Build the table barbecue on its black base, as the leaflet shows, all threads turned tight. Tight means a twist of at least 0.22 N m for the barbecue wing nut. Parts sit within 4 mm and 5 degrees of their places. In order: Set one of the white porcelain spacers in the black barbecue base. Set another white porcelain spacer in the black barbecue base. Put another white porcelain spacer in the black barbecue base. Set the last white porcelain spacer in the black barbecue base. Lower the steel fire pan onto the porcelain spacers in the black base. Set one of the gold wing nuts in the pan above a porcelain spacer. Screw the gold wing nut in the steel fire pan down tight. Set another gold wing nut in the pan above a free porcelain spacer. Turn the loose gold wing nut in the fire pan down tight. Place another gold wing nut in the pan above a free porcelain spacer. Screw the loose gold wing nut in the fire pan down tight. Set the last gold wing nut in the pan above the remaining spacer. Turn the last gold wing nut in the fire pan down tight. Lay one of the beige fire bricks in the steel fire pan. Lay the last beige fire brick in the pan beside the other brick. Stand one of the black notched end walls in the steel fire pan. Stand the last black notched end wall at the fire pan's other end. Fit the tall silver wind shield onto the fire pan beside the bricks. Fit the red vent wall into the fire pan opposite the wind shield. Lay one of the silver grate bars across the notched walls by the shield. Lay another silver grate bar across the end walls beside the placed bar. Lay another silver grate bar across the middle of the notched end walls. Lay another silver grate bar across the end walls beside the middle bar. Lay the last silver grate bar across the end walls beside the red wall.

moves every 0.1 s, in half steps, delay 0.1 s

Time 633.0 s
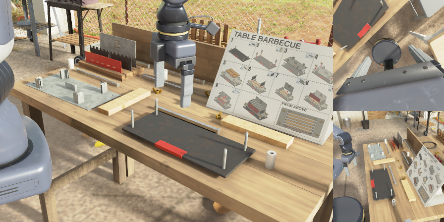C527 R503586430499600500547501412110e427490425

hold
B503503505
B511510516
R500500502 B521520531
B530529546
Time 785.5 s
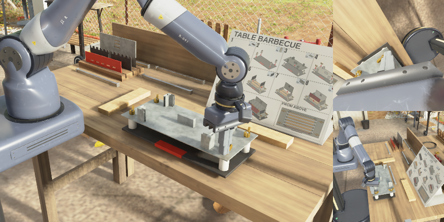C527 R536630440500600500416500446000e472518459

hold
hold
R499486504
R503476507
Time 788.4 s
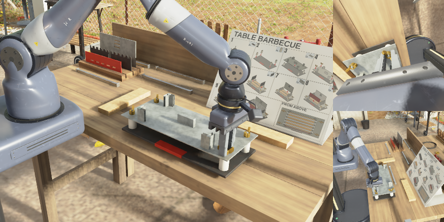C527 R539633445499600500432500426016e475521461

R500498502500588500500
R500498502500606500500
R500498502500602500500
R500498502500564500500
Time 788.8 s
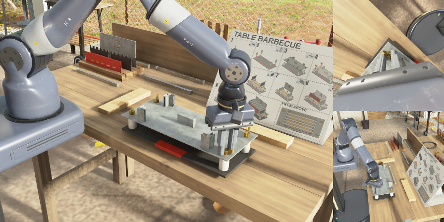C527 R539633445499600501402499481016e475521461

R500498502500526498500
hold
hold
R500498502498504500523
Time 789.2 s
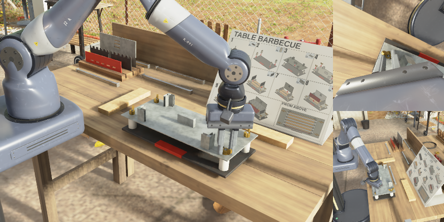C527 R539633445499600501400499498017e475521461

hold
hold
hold
R498498500500502500500
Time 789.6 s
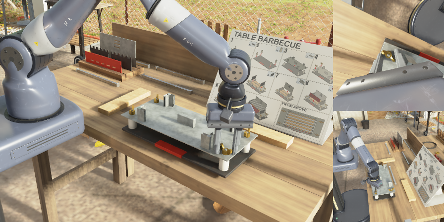C527 R539633445499600500400499500039e475521461

hold
hold
hold
R498474500
R500446500
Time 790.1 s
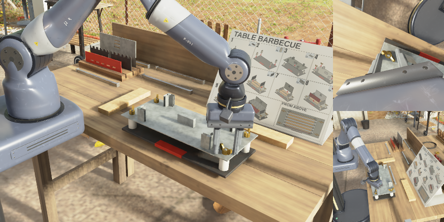C527 R539633445499600500400499500040e475521461

R502428502
R502430511500496500535
R512444535500486500500
R523462560500476500500
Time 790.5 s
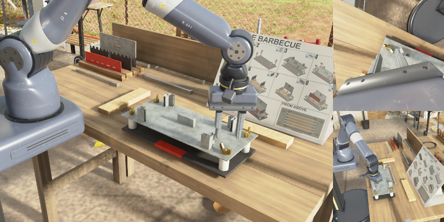C527 R540620446499600500400499499042e471515463

R534478586500464500500
R542490606500456500500
R547504615500454500500
R547512613502454500500
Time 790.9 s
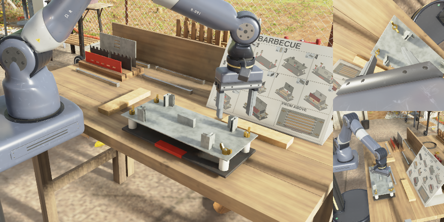C527 R547614464499600500404499473075e473516471

R545522613502452500500
R544532610500454500500
R541542604500458498500
R537550593502462498500
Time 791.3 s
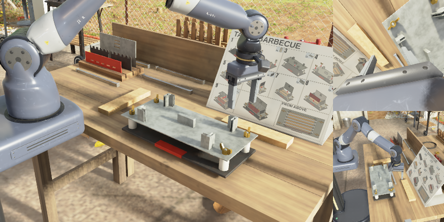C527 R557619489498600500419499441075e481525483

R529558573502470498500
R520560553500478500500
R511552529500488500500
R504542511
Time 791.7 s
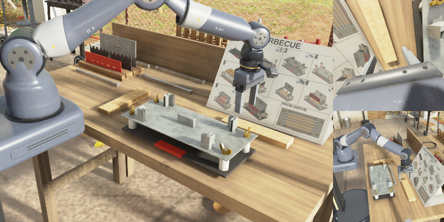C527 R564632506498600500435499424075e488539492

R500524500
R498506500500500498500
hold
hold
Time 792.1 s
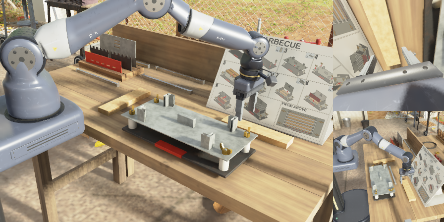C527 R564638507499600500437499423075e489543493

R498498498
hold
R498498498
R499498496
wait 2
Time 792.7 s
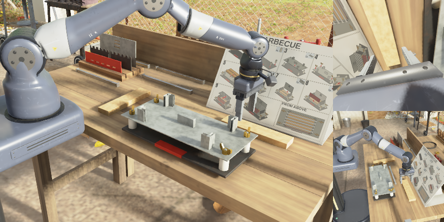C527 R564638507499600500437499423075e489543493

hold
R498514502500500500491
R498530502
R496540501
R496540499
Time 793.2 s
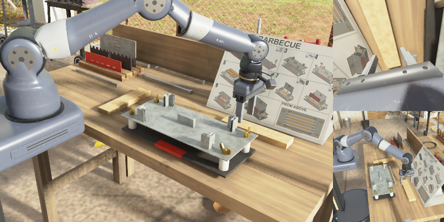C527 R564641507499600500437499423066e490545493

R498536500
R500528500502500498500
R498514500
hold
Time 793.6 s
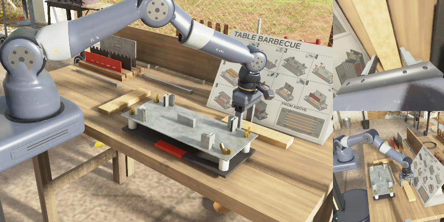C527 R564649507499600501437500423066e491549493

hold
R498498500500500500460
R498498500500500500460
R498498500500500500460
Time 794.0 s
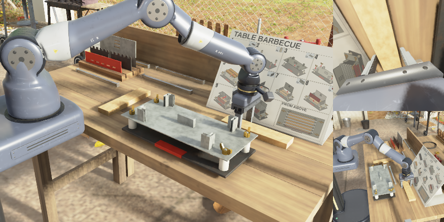C527 R564650507499600501437500423061e491549493

R498498500500500500460
R498498500500500500490
R498498500500500500490
R498498500500500500490
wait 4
R498476500
R494452499
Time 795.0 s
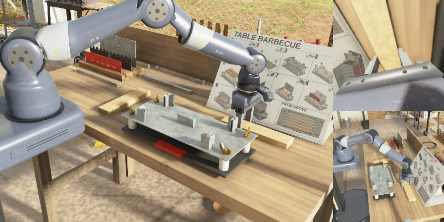C527 R564650507499600501437500423054e491549493

R483428495
R465418491
R445416489
R429420486
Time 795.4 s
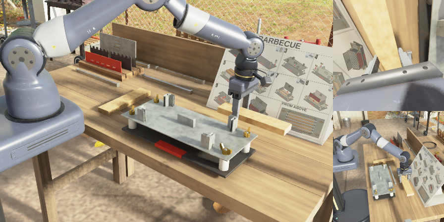C527 R559635506499600501436500423054e487538492

R418428484
R408436482
R402444481
R398450480
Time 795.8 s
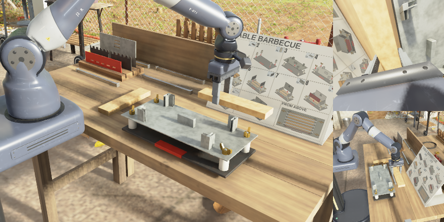C527 R541621502499600501436500423054e473517490

R396462480
R402474481
R418492484
R437508488
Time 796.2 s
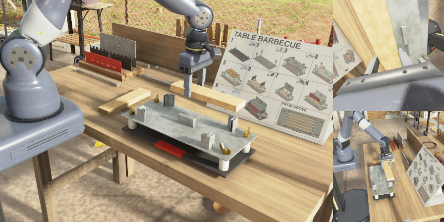C527 R521615498499600501436500423054e457502487

R465520493
R484524497
R496516499
R500502500
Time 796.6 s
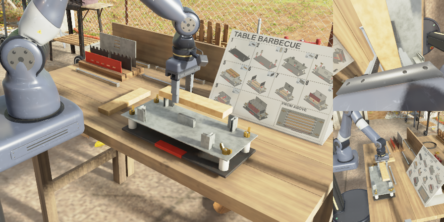C527 R512619497498600501436500423054e453500486

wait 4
R500496500
hold
hold
hold
R498508500
R498518502
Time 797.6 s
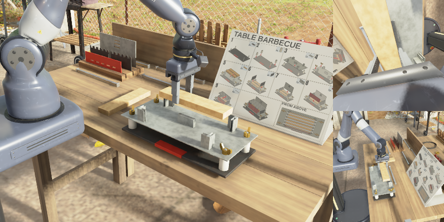C527 R513620497499600501436500423054e454500486

R500524502498502500500
R500524500
R498528498
R498528498
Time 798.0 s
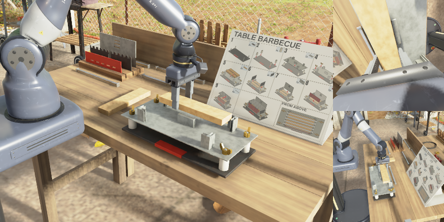C527 R512625497498600501436499423054e458503487

R498526500
R500522500
R498514500
R500506498
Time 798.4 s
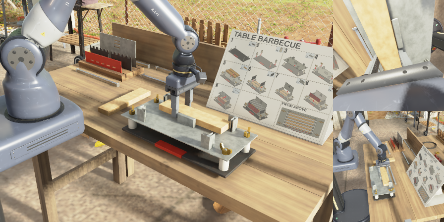C527 R512631497498600501436499423054e462506488

hold
hold
R498502500500500500510
R498502500500500500506
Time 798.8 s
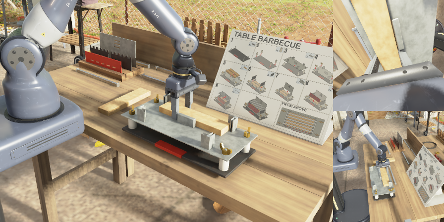C527 R513633497499600501436500423054e462506488

hold
hold
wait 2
R498472500
R498448500500498500515
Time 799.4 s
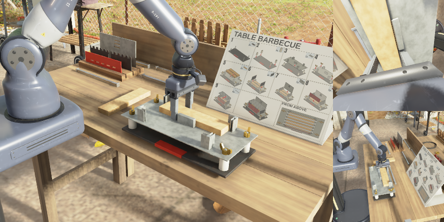C527 R512633497499600501436500423060e462507488

R493442505500494500500
R483450513500486500500
R461462531500470500500
R442476548500454500500
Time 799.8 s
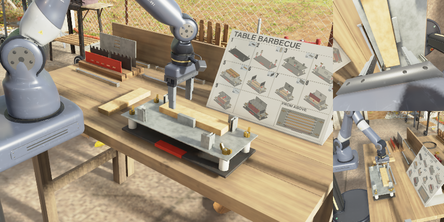C527 R511622498499600501440500420075e454501487

R424490565500440500500
R414500573500430500500
R410508576500424500500
R405514579500422502500
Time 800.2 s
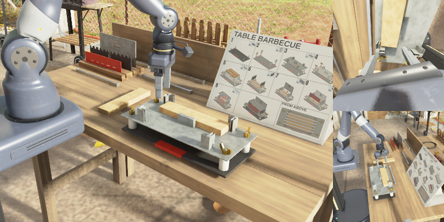C527 R495619511499600500479500402075e444496492

R407520578500426502500
R409524578502424500500
R412530577502426500500
R412536573502428500500
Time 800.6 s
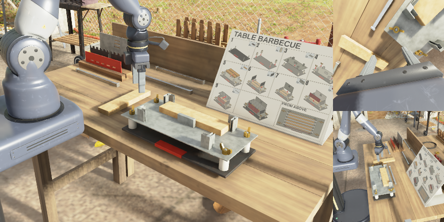C527 R475623528499600499537499407075e436494500

R427542563502438502500
R441544550500452502500
R463542532500470500500
R483536513502486500500
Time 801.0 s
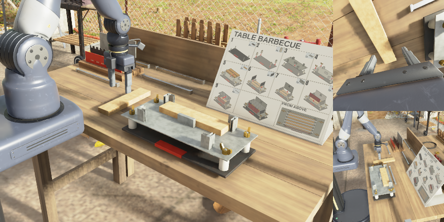C527 R459631541499600499573500431075e434498513

R495520503
R500506500
hold
hold
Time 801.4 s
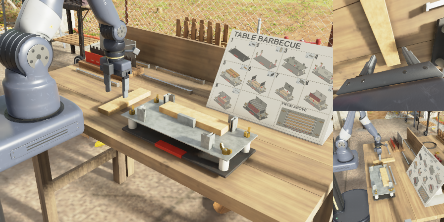C527 R456637544500600499579500439075e436500517

R500516500500500500492
R500532498
R500540498
R498542498
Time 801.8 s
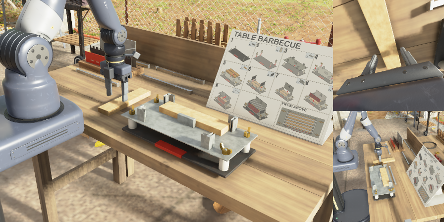C527 R456642544499600499579500439067e438503520

R498536500
R500528498
R500514498
R500504498
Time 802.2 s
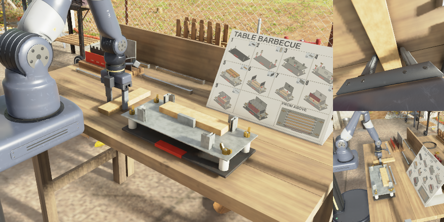C527 R456649544499600499579500439067e442508526

hold
R500500498502500500460
R498498498502500500460
R498498498500500500460
